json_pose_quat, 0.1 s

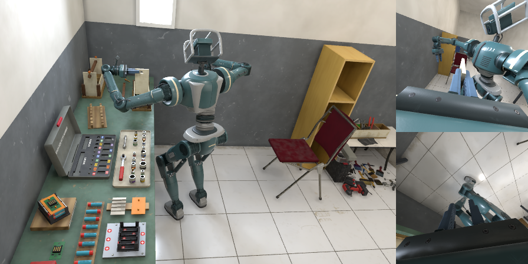R 337 -326 115, -19 18 -96, -82 -57 6, 31. L 411 245 310, -46 -89 1, -89 46 0, 7. Base. Camera -1316 1152 1143, 62 -55 -56, -60 -79 11
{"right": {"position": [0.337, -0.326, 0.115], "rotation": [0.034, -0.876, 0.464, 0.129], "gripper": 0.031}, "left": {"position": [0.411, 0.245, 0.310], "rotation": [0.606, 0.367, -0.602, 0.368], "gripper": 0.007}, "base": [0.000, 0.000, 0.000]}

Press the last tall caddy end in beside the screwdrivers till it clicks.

{"left": {"position": [0.411, 0.245, 0.297], "rotation": [0.606, 0.368, -0.602, 0.367], "gripper": 0.000}}
